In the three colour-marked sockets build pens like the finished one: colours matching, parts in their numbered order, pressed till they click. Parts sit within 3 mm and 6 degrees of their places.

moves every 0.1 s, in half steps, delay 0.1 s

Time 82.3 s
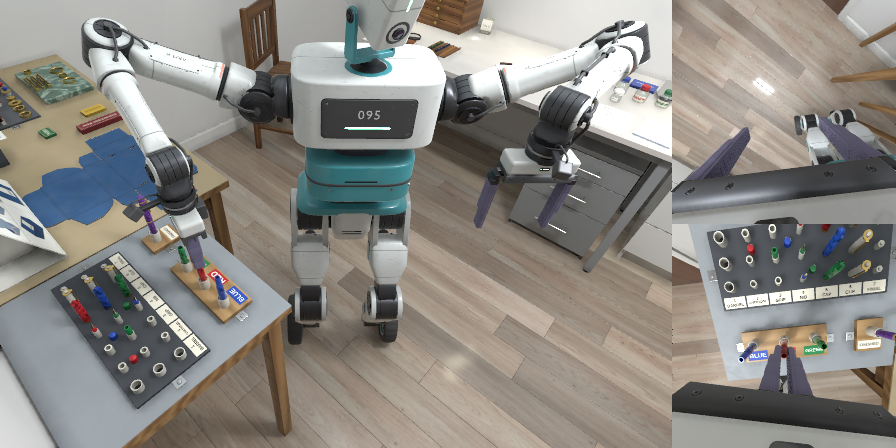C546 R429684394500600499446501584011e390588452 L598652400500600500400500495128e648580456

R499526502
R498502501
hold
hold
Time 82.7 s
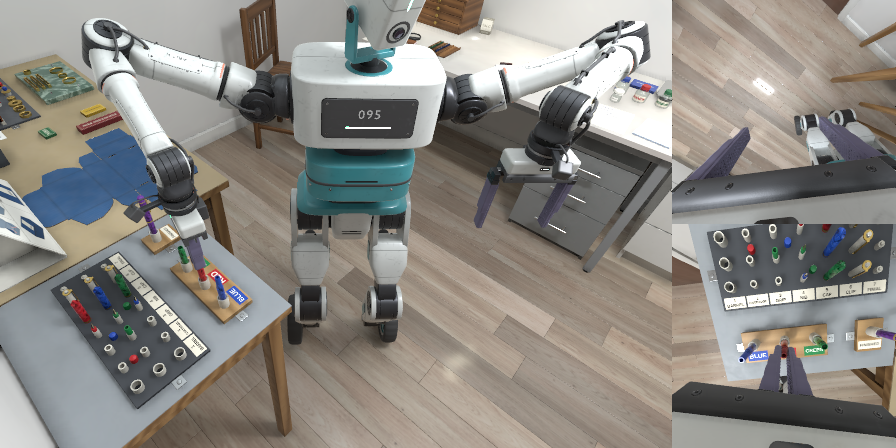C546 R429684394500600499446501584011e390588452 L598652400500600500400500495128e648580456

hold
hold
hold
R501500502500500500513
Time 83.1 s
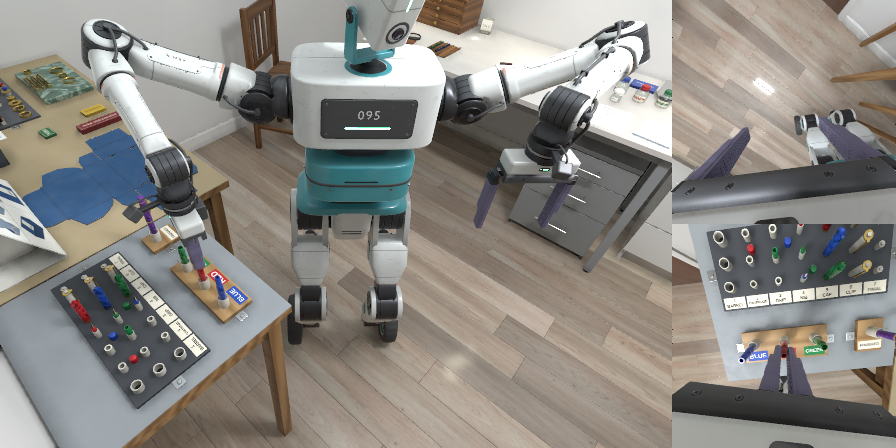C546 R429684394500600499446501584011e390588452 L598652400500600500400500495128e648580456

hold
hold
hold
R500494500
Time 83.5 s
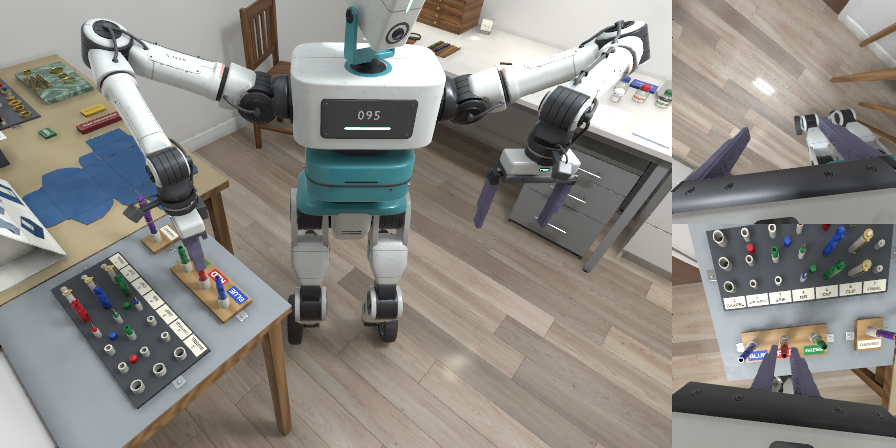C546 R429684394500600499446501584024e390588452 L598652400500600500400500495128e648580456

R500482500
R498466499
R492448492
R481442482
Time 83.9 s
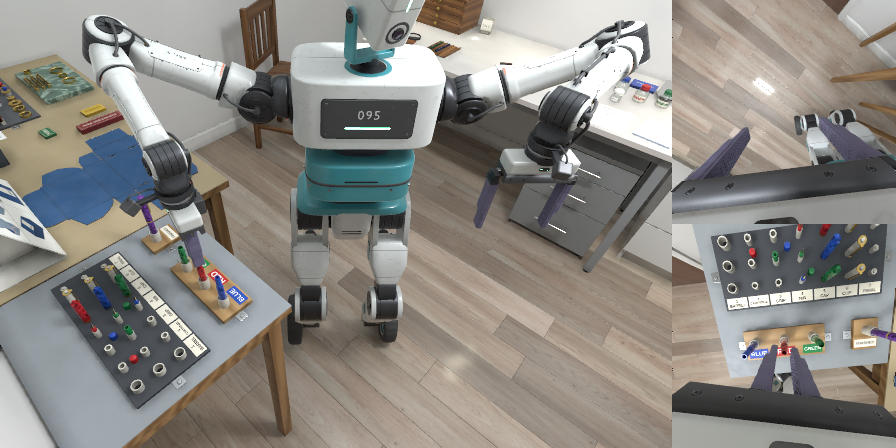C546 R428677394500600499446501584024e391585455 L598652400500600500400500495128e648580456

R466450465
R452468449
R438488436
R432508429
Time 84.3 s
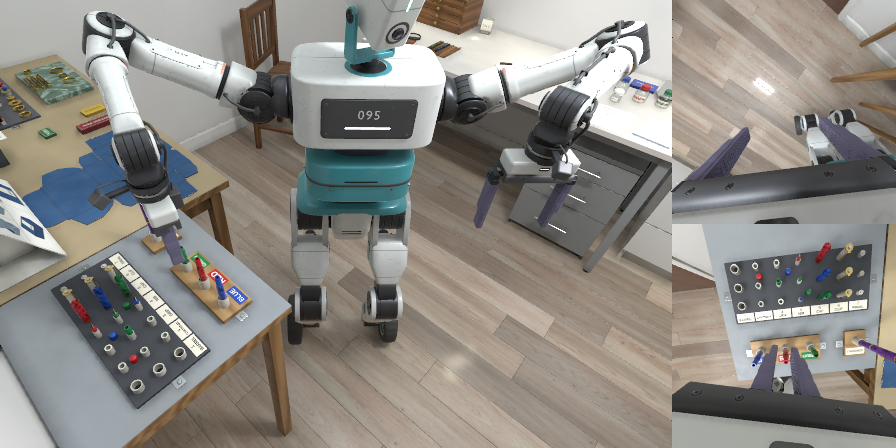C546 R419669383501600500446501584024e391585452 L598652400500600500400500495128e648580456

R432524429
R434538430
R437552434
R446564442
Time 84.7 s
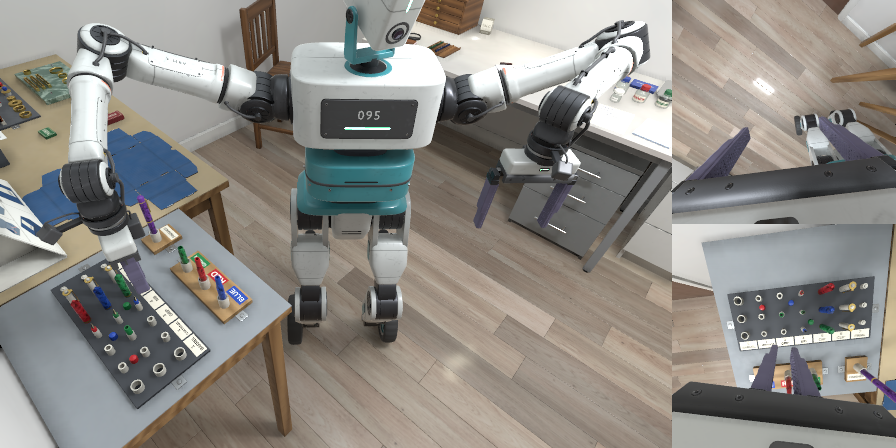C546 R405677368501600500446500584024e393587439 L598652400500600500400500495128e648580456

R454578452
R468582465
R483574482
R494560493
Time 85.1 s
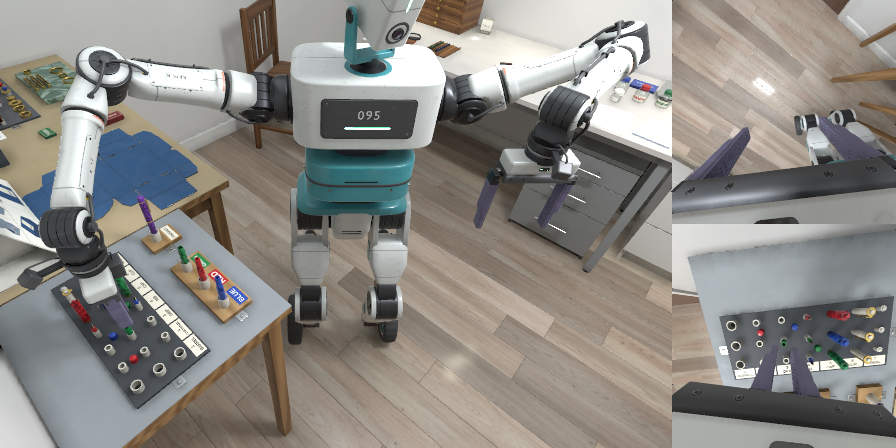C546 R397693361501600500446500584024e396593428 L598652400500600500400500495128e648580456

R497542497
R499526498
R500516500
R501510502
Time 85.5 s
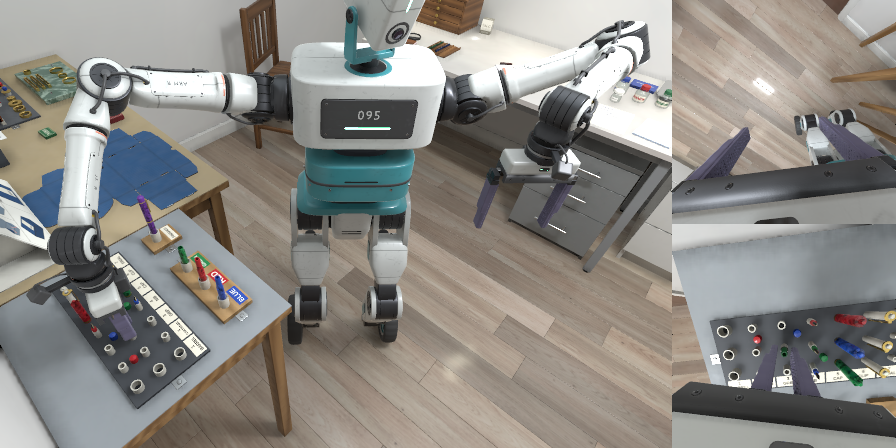C546 R397700360500600499446501584024e396596426 L598652400500600500400500495128e648580456

hold
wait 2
R500500500500500500476
hold
hold
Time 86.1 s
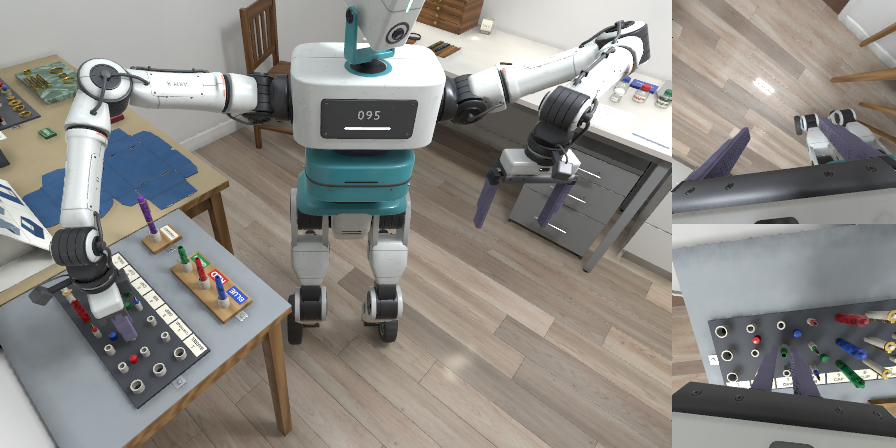C546 R397701360500600499446501584024e396596426 L598652400500600500400500495128e648580456

hold
hold
hold
R500494500
R500480500
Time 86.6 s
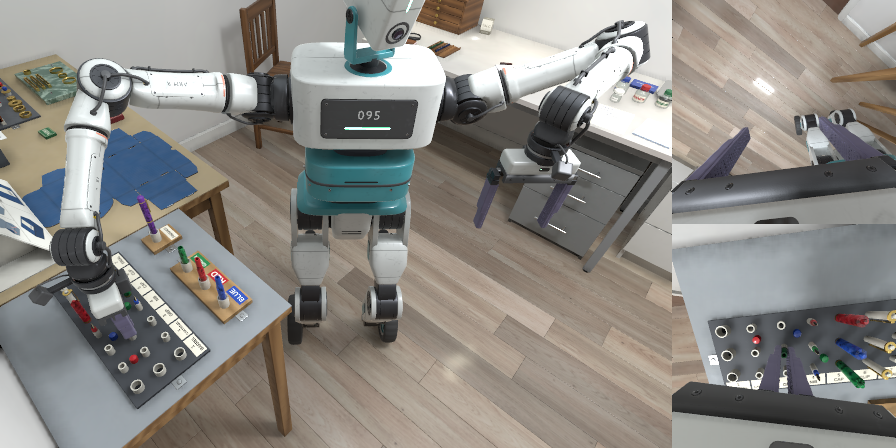C546 R397700360500600499446501584011e396596426 L598652400500600500400500495128e648580456

R503462505
R509440520
R514428540
R522430562
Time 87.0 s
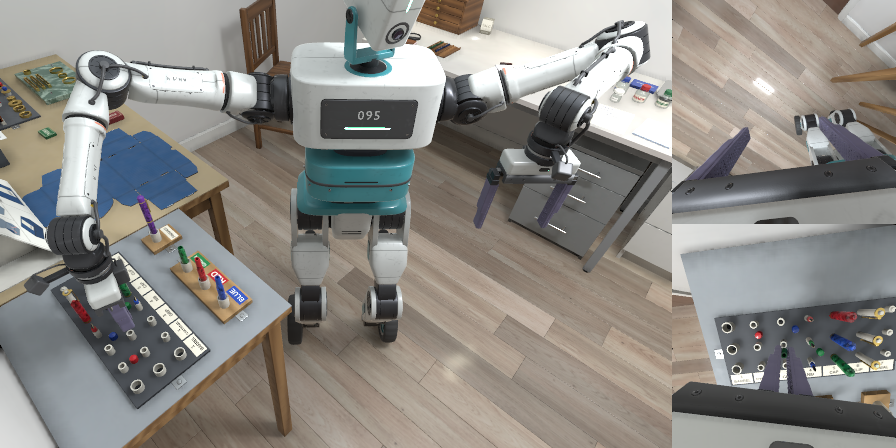C546 R398690363500600499446501584011e393591435 L598652400500600500400500495128e648580456

R528440577
R531454581
R533466580e490490573
R535474586e505464569
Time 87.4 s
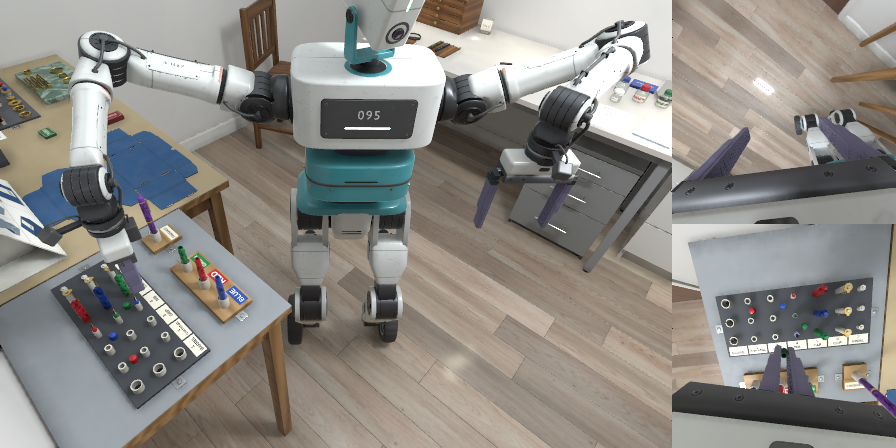C546 R405678379500600498446502584011e388591453 L598652400500600500400500495128e648580456

R534478592e517448572
R535486594
R534494590
R527506572
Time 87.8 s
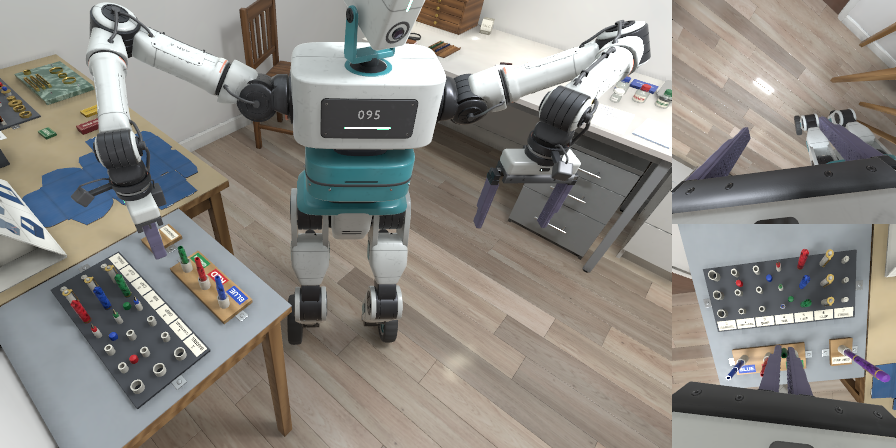C546 R412674398500600498446501584011e393580469 L598652400500600500400500495128e648580456

R518514547
R508522525
R502524508
R501520502
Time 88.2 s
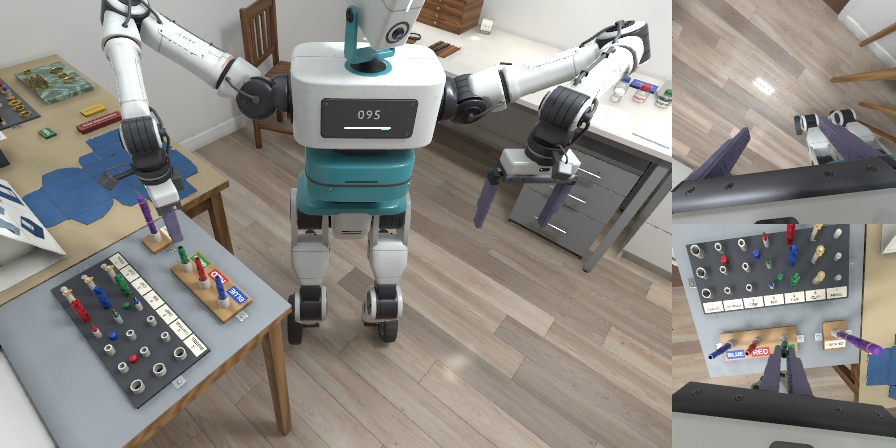C546 R415678407500600499446501584011e394579472 L598652400500600500400500495128e648580456

R500514500
hold
hold
hold
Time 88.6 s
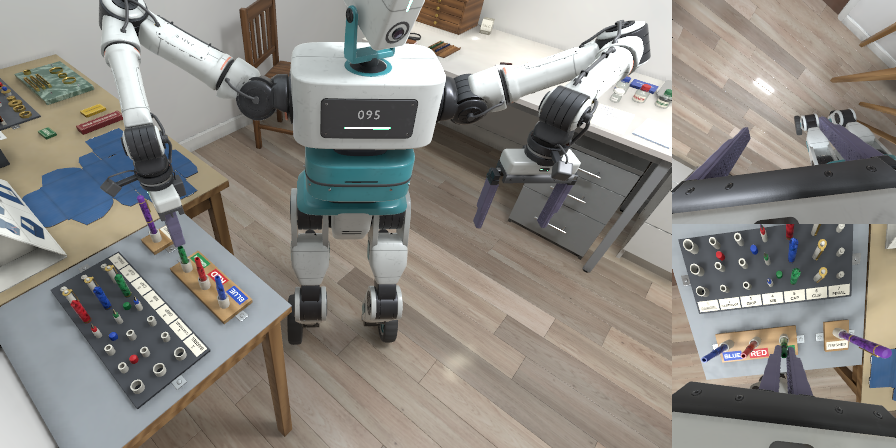C546 R415680407500600500446501584011e394579472 L598652400500600500400500495128e648580456

R499500498
R499504498
R500508500
R500510500
R500512500
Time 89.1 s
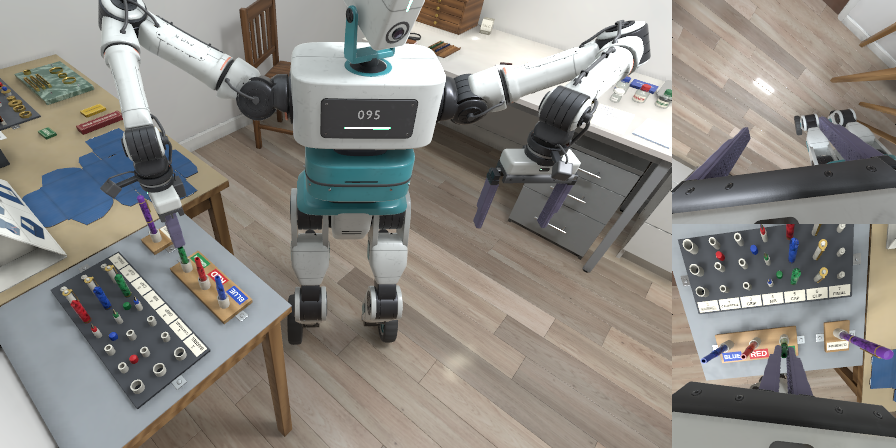C546 R415681407500600499446501584011e393580471 L598652400500600500400500495128e648580456

R500512500
R500512500
R500512500
R500510500
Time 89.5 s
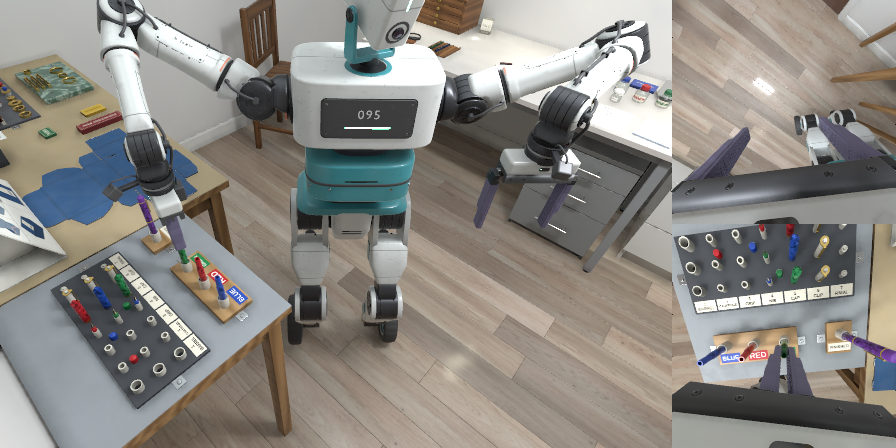C546 R415684407500600499446501584011e393581470 L598652400500600500400500495128e648580456

R501514502
R501520502
R501524502
R498502501
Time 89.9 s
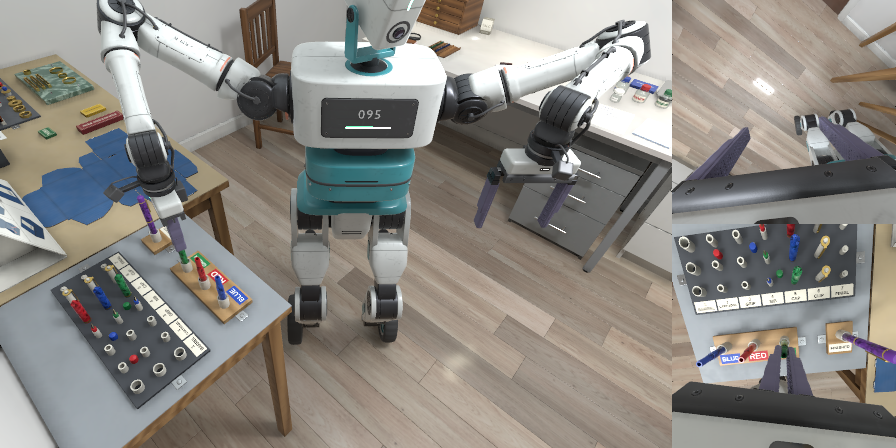C546 R415684407500600499446501584011e392581469 L598652400500600500400500495128e648580456

R498500501
hold
hold
hold
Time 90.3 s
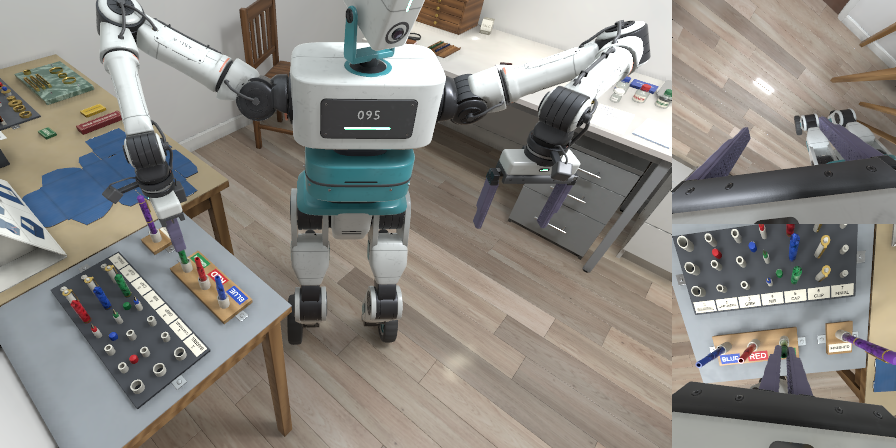C546 R415684407500600499446501584011e392581470 L598652400500600500400500495128e648580456

hold
R501500502500500500511
hold
hold
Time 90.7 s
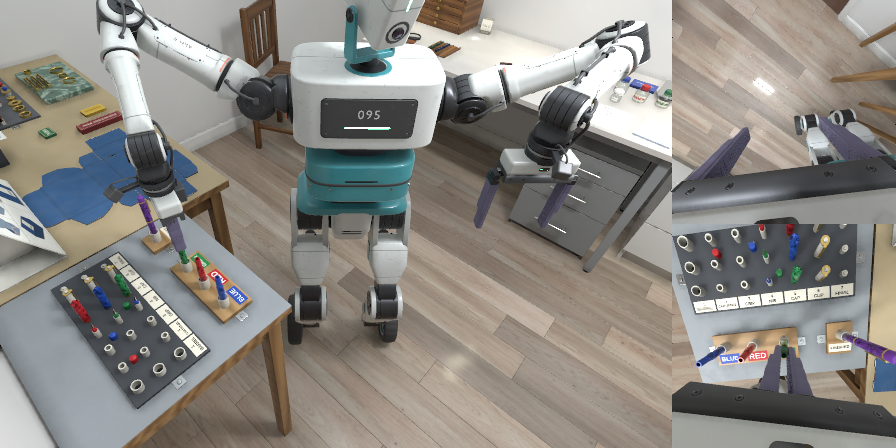C546 R415684407500600499446501584011e393581470 L598652400500600500400500495128e648580456

hold
hold
hold
R502496499
R502484499
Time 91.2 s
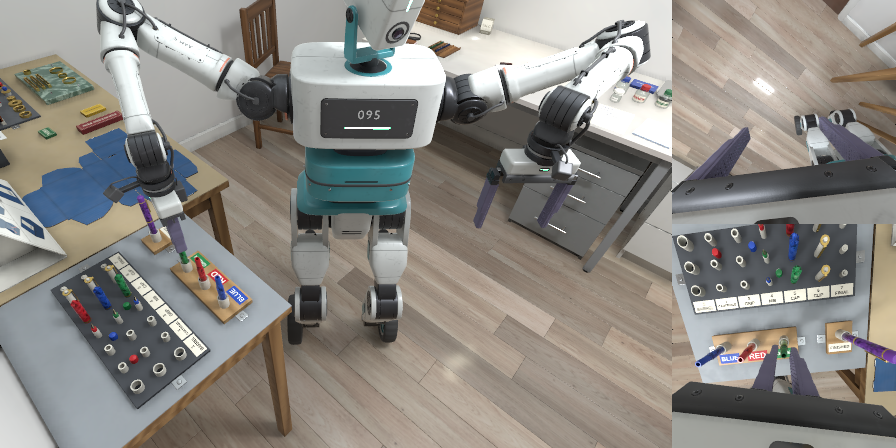C546 R415684407500600499446501584022e393581470 L598652400500600500400500495128e648580456

R499468498
R492450492
R485446481
R474458465
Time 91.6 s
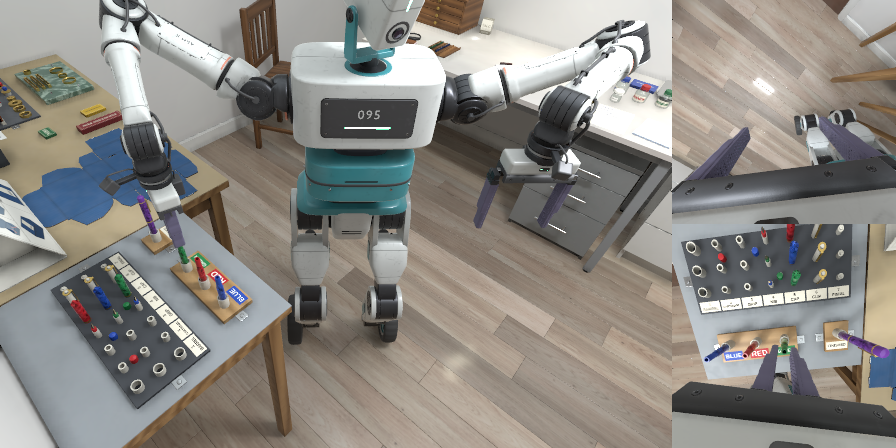C546 R414676406500600499446501584022e394579473 L598652400500600500400500495128e648580456

R464480449
R452506434
R445530423
R446548425e473562435
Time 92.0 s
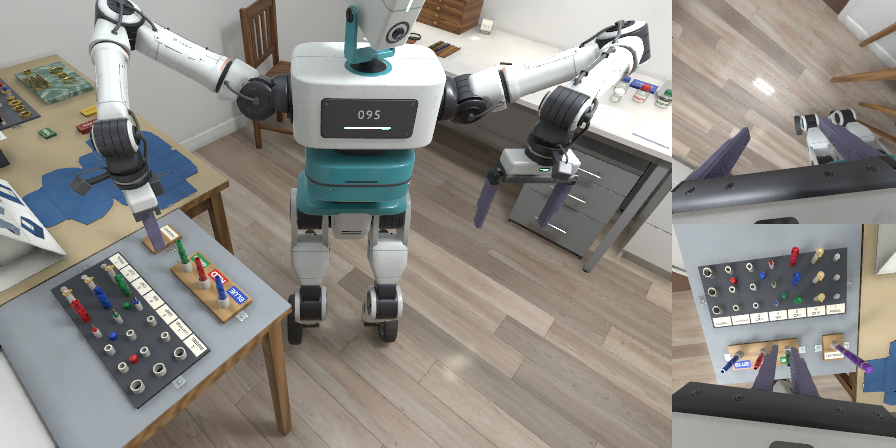C546 R406673394500600500446500584022e389587463 L598652400500600500400500495128e648580456

R449560433e478566440
R459570445e483568451
R471576460e490556461
R484572477
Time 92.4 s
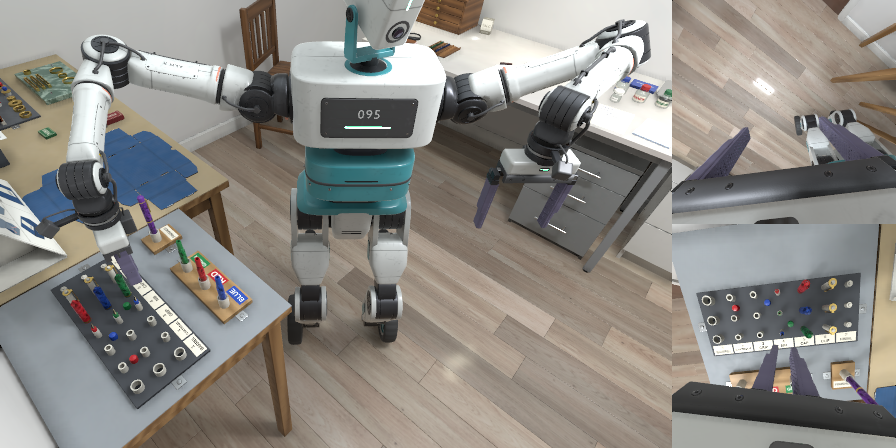C546 R396687381501600500446500584022e386601451 L598652400500600500400500495128e648580456

R496560491
R501544496
R501528498
R499516498
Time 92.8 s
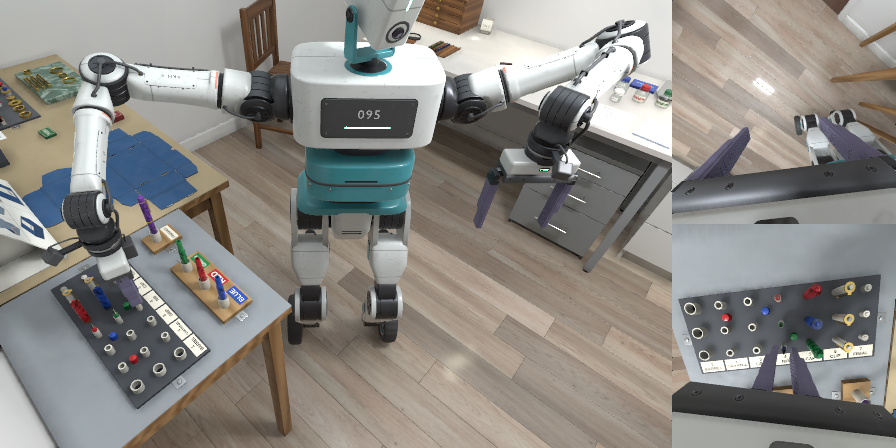C546 R395698379500600500446500584022e386603448 L598652400500600500400500495128e648580456

R499510498
hold
hold
R501500502500500500478
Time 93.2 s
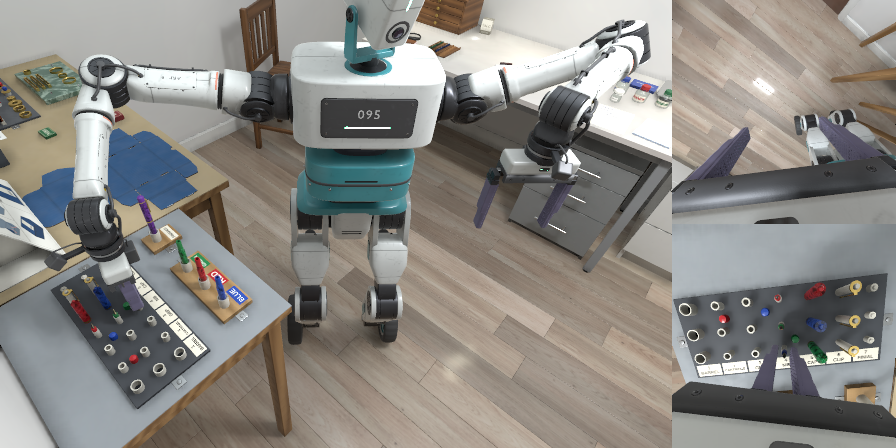C546 R395700378500600499446501584022e386604448 L598652400500600500400500495128e648580456

hold
hold
hold
hold
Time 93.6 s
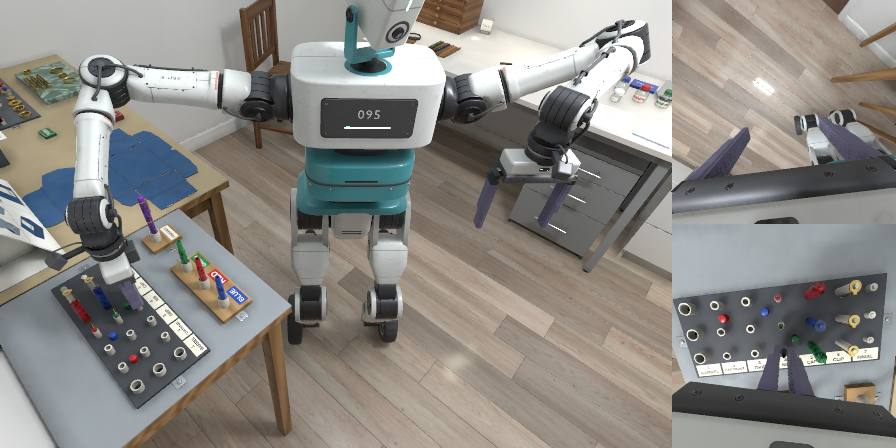C546 R395700379500600499446500584008e386604448 L598652400500600500400500495128e648580456

hold
hold
R500488500
R502474499
R510450499
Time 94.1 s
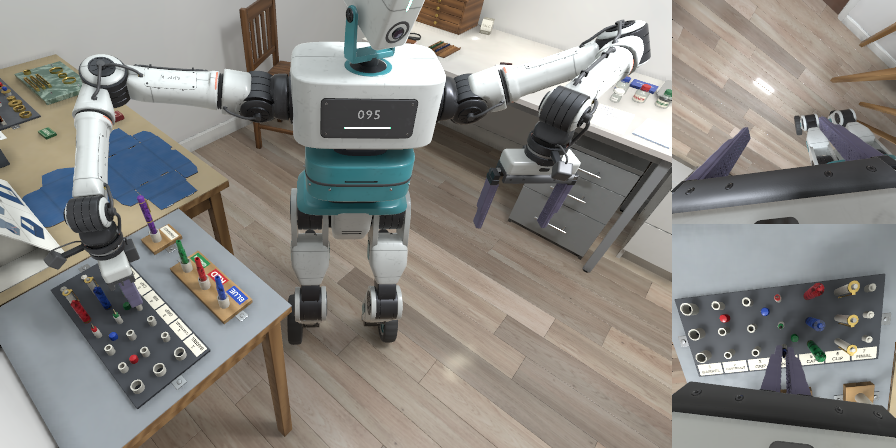C546 R395697379500600499446501584008e386603449 L598652400500600500400500495128e648580456

R521426503
R542414504
R561418505
R578428505
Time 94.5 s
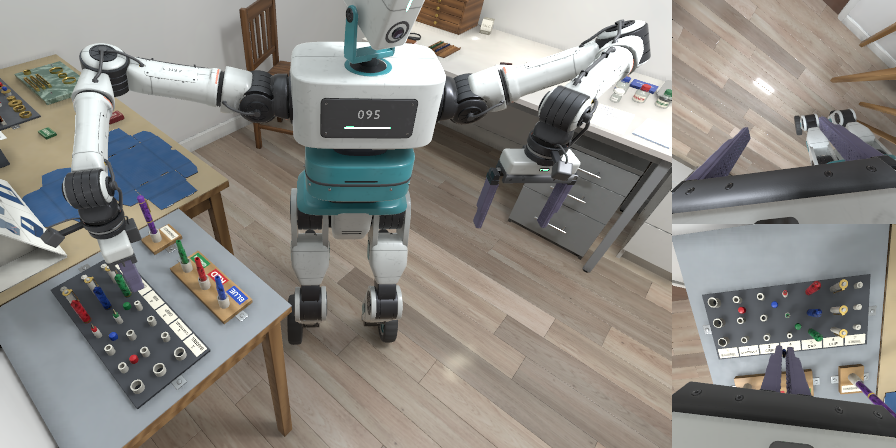C546 R404680379500600499446501584008e387597451 L598652400500600500400500495128e648580456

R590438506
R599450507
R603458506
R602472504
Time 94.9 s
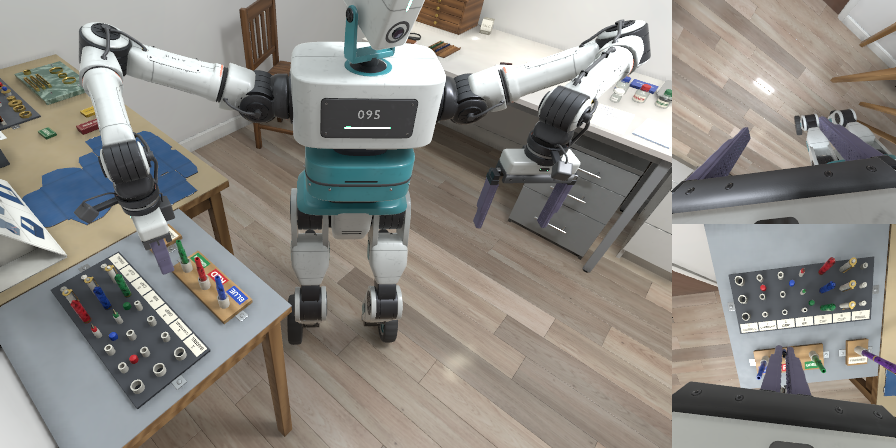C546 R424669381499600499446500584008e392585447 L598652400500600500400500495128e648580456

R598488504
R580506504
R554524502
R529532501
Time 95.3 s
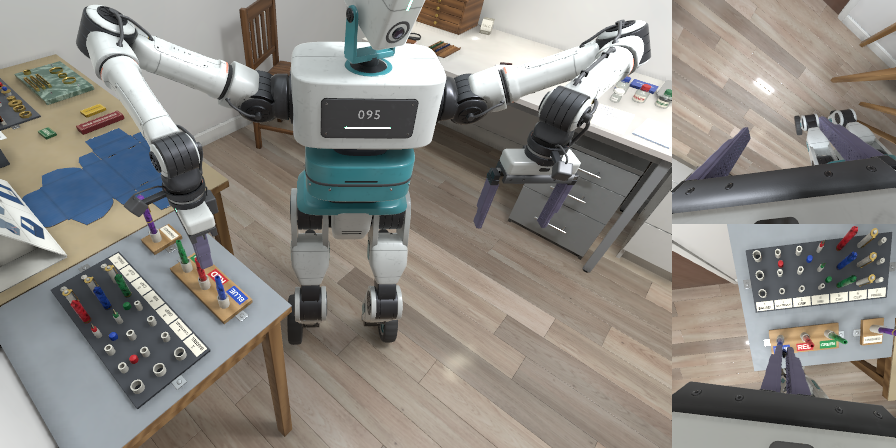C546 R442669382499600500446500584008e399577439 L598652400500600500400500495128e648580456

R510532499
R502524499
R500514500
R500508500
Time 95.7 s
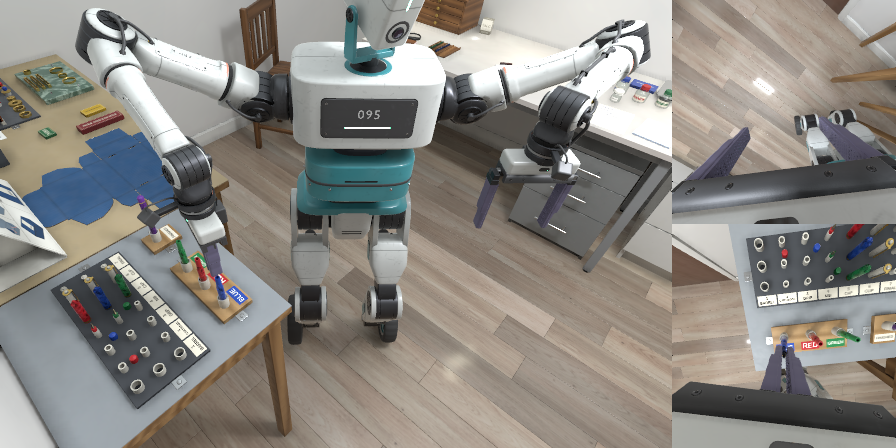C546 R443674382500600499446500584008e399578436 L598652400500600500400500495128e648580456

hold
hold
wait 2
R499502498
R500506500
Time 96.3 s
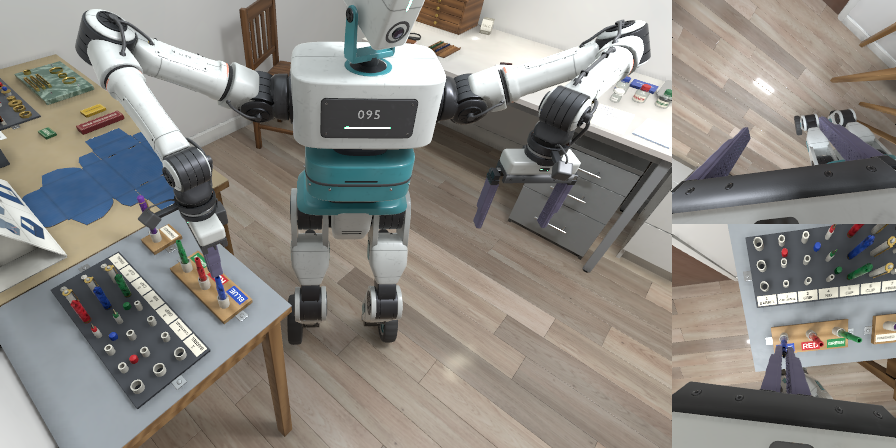C546 R443675382500600499446501584008e399578436 L598652400500600500400500495128e648580456

R500510500
R500512500
R500512500
R500512500
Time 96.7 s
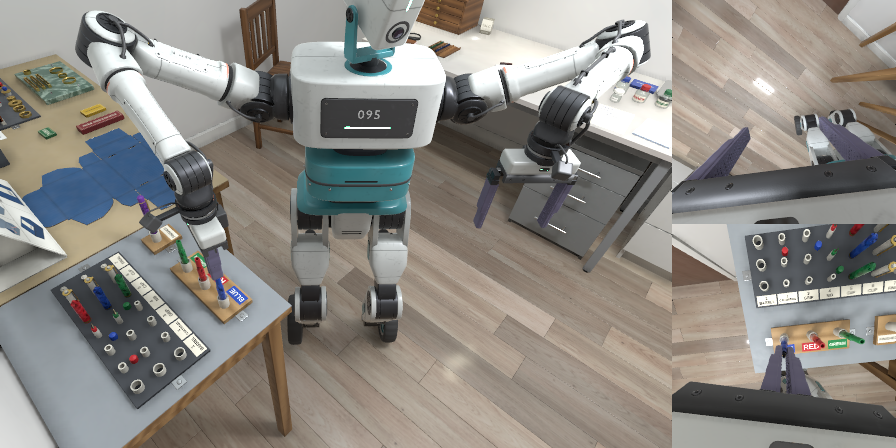C546 R443677382500600499446501584008e399578435 L598652400500600500400500495128e648580456

R500512500
R500510500
R500510500
R498514501
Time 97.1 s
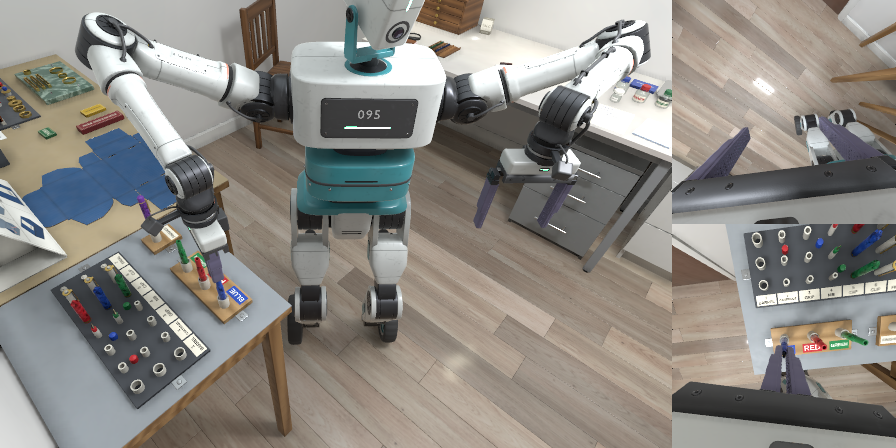C546 R443679382500600499446501584008e400579434 L598652400500600500400500495128e648580456

R498518501
R498522501
R499526502
R498502501
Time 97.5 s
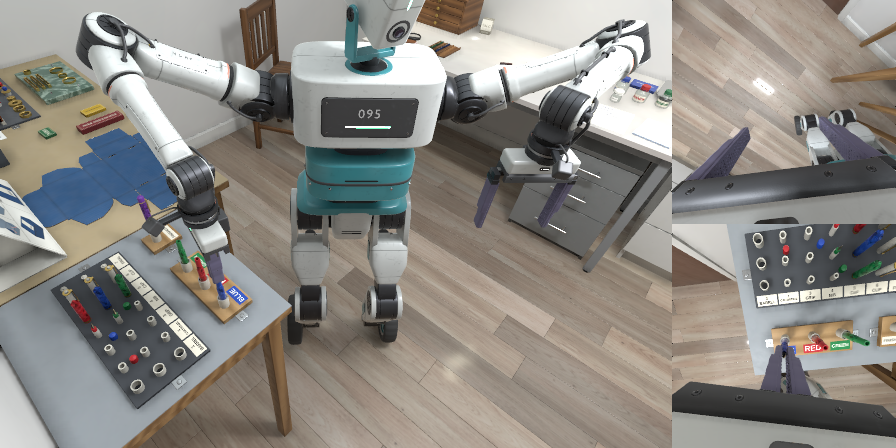C546 R443679381500600498446501584008e400579434 L598652400500600500400500495128e648580456

hold
hold
hold
hold
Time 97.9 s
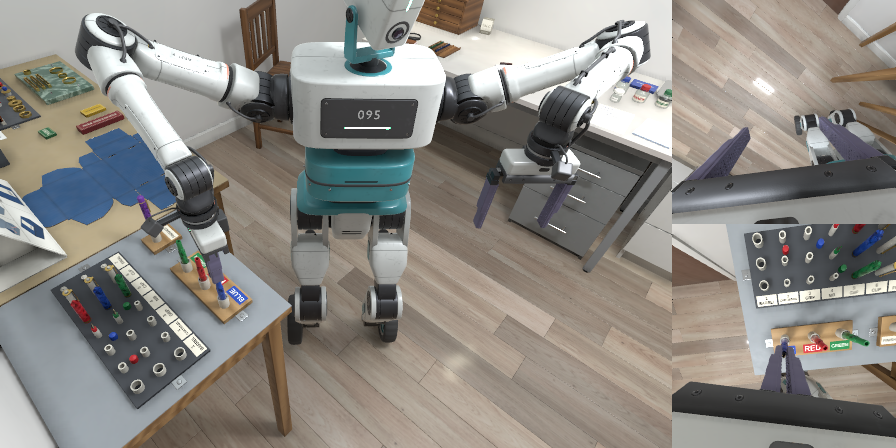C546 R443679381500600499446501584008e400579434 L598652400500600500400500495128e648580456

hold
R499502502502500499514
hold
R499502502500500500500
hold
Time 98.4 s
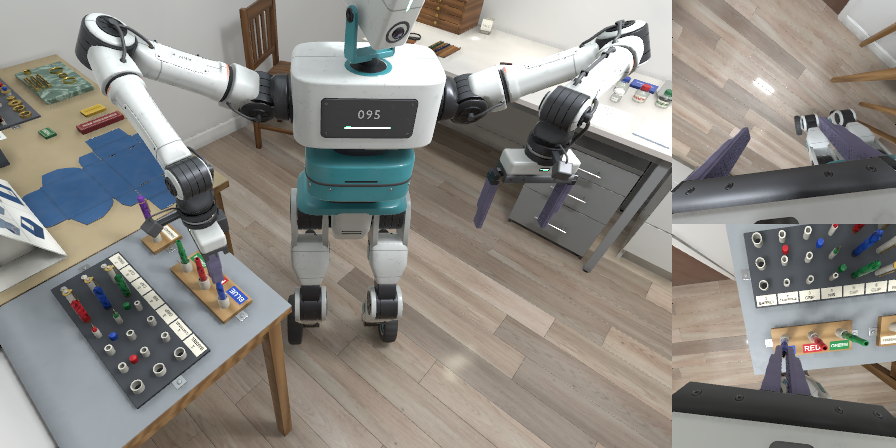C546 R443679381500600500446500584008e400579434 L598652400500600500400500495128e648580456

hold
hold
R500494500
R500480500
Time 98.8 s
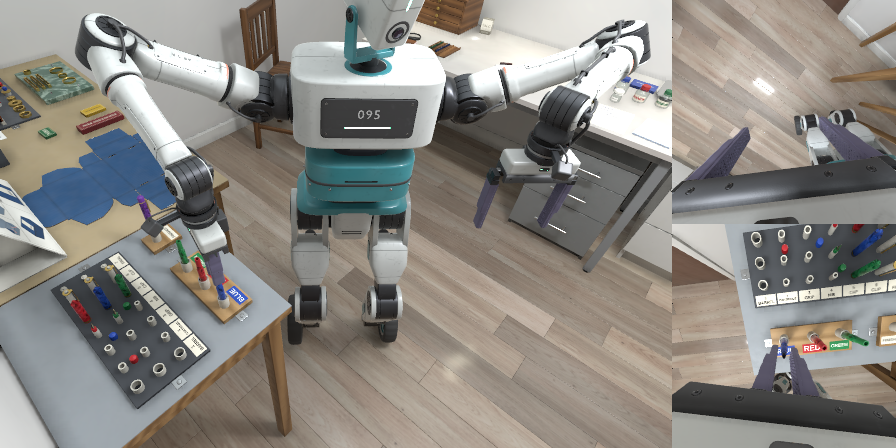C546 R443679382500600500446500584022e399579434 L598652400500600500400500495128e648580456

R498462499
R493446498
R480440495
R457448486
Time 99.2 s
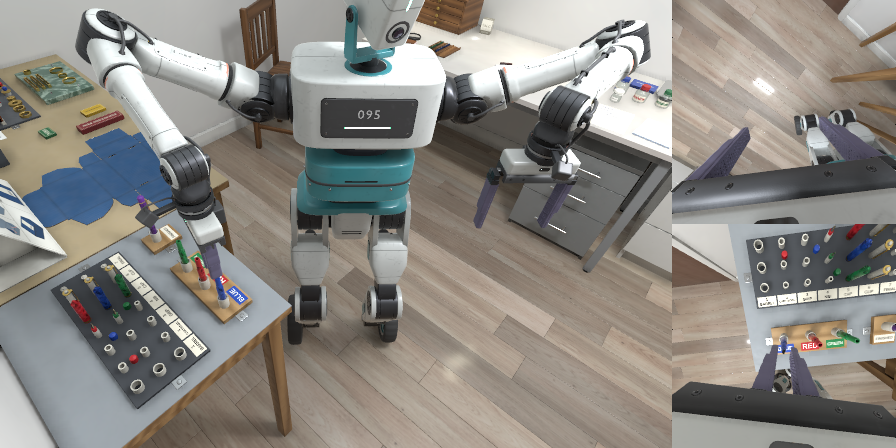C546 R442670381500600499446501584022e398578439 L598652400500600500400500495128e648580456

R432464478
R414480473
R403496469
R401508468
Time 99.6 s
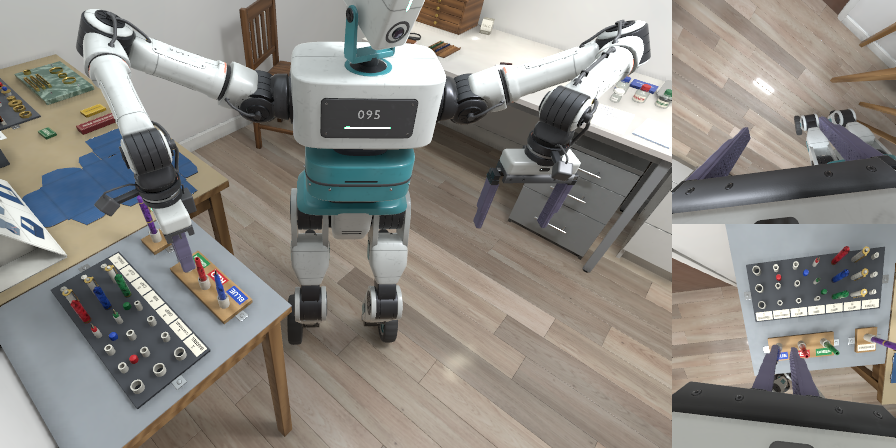C546 R426663376501600499446501584022e394582444 L598652400500600500400500495128e648580456

R401520470
R401528470
R404534471
R408540470
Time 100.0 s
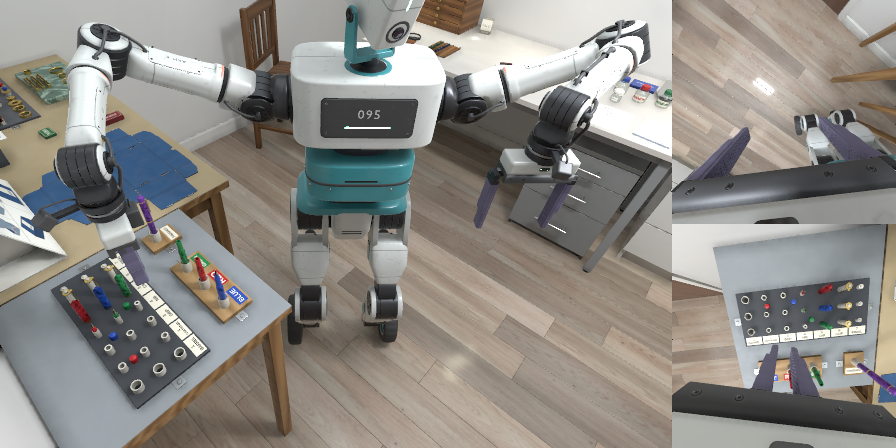C546 R405668369501600500446501584022e392588442 L598652400500600500400500495128e648580456

R412548471
R416558472
R425566474
R441576478
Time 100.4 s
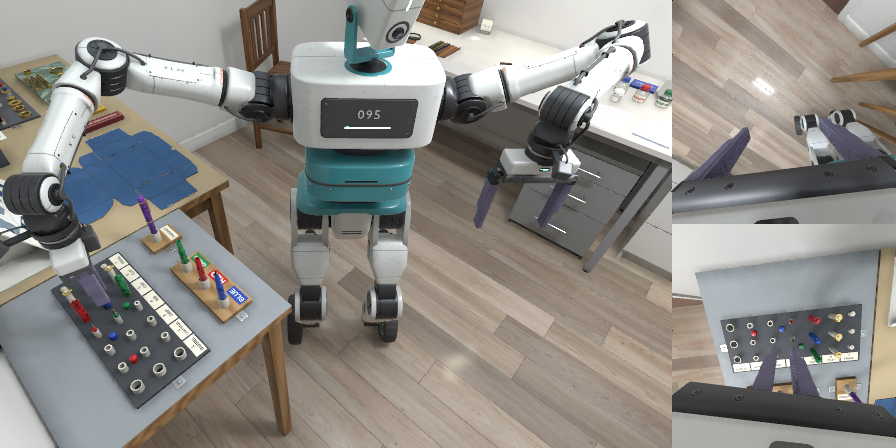C546 R388677364501600500446500584022e392592437 L598652400500600500400500495128e648580456

R461578485
R482574492
R497560495
R501542498
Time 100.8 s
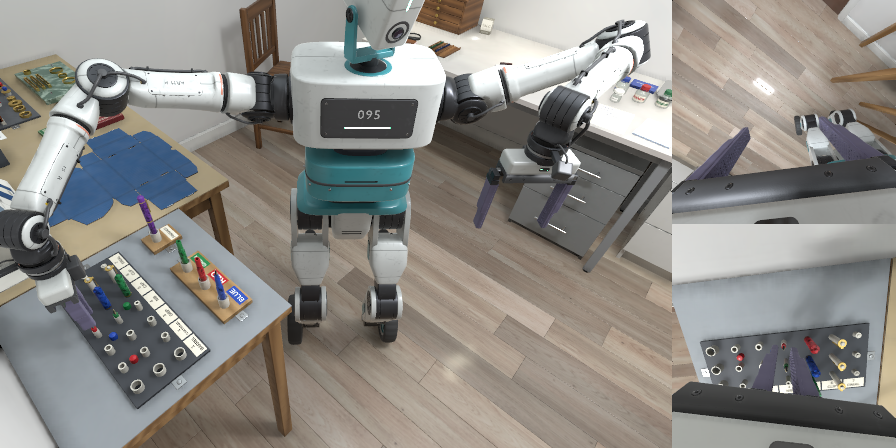C546 R378695361500600500446500584022e394599428 L598652400500600500400500495128e648580456

R502524499
R502514499
R500508500
hold
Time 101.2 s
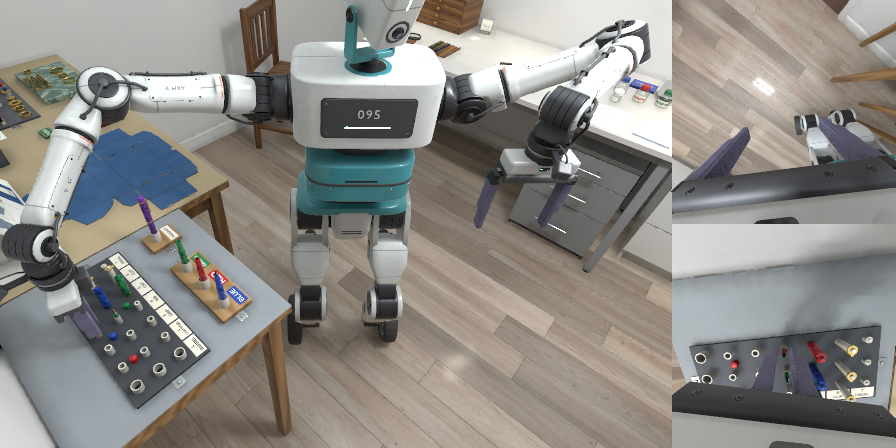C546 R379700361500600500446500584022e394601427 L598652400500600500400500495128e648580456

hold
R500500500500500500478
hold
hold
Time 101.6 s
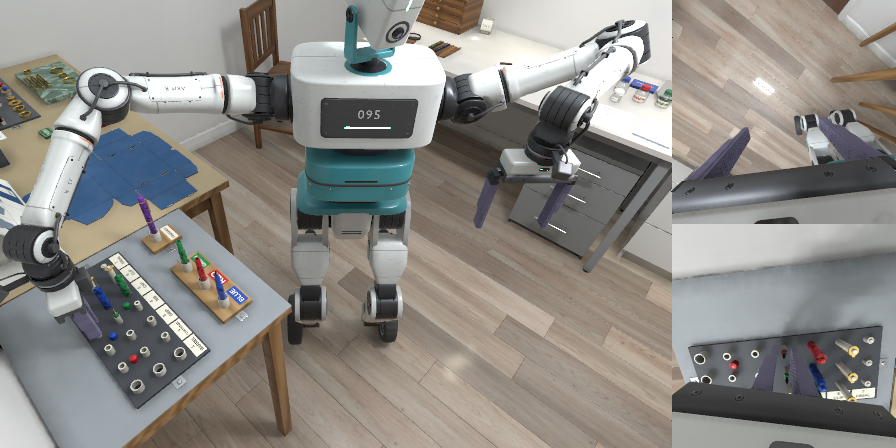C546 R379700361500600499446500584009e394601427 L598652400500600500400500495128e648580456

hold
hold
R502486499
R502470499
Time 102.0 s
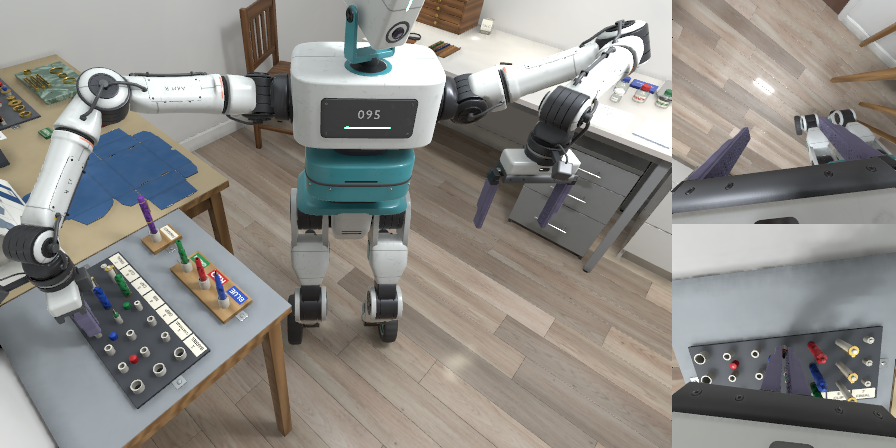C546 R379699361500600500446500584008e394600428 L598652400500600500400500495128e648580456

R510446506
R523426517
R542420528
R558426541
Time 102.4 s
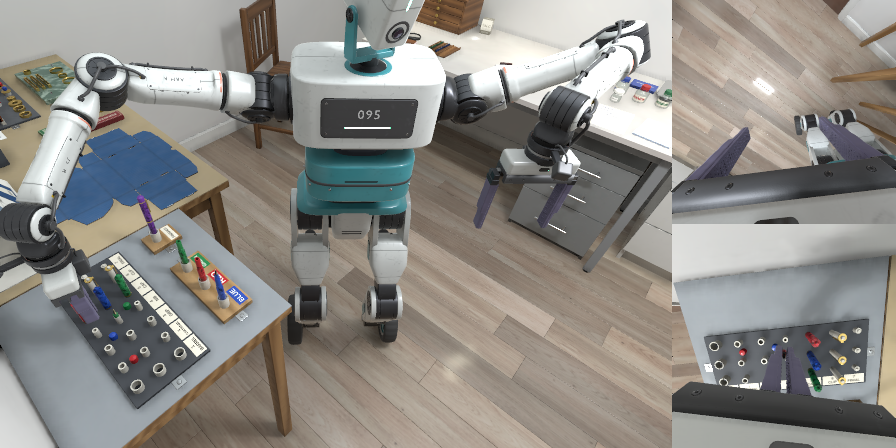C546 R384685364500600499446501584008e391595436 L598652400500600500400500495128e648580456

R570436548e483492562
R578446554
R583456557
R587462558
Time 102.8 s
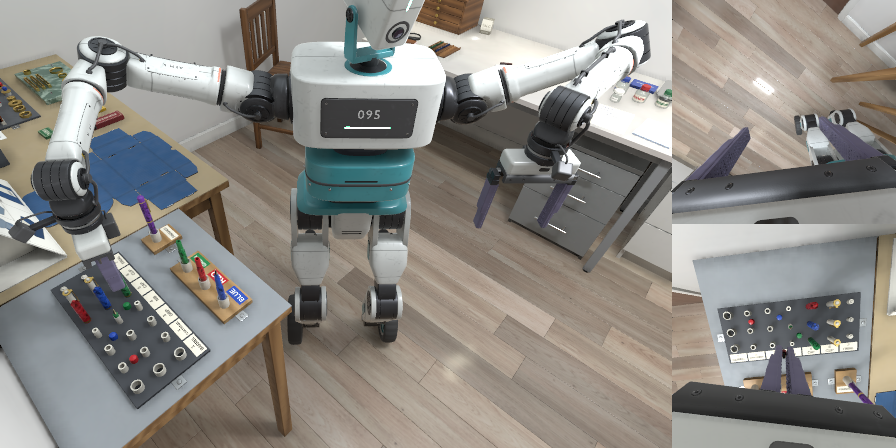C546 R400672375500600498446501584008e388594449 L598652400500600500400500495128e648580456

R589470557
R590476559
R588488560
R581500558
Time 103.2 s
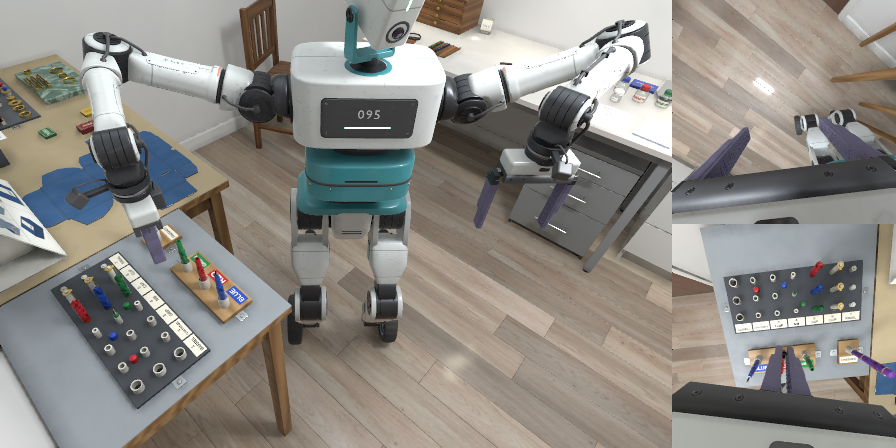C546 R419667388499600498446501584008e387594456 L598652400500600500400500495128e648580456

R563514544
R542528528
R522532513
R507530504
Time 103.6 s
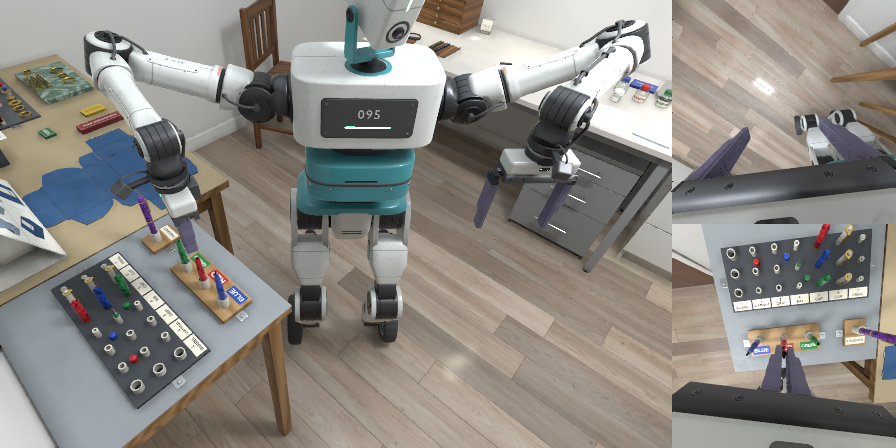C546 R429672394500600499446500584008e387595456 L598652400500600500400500495128e648580456

R502522501
R500512500
R500506500
hold
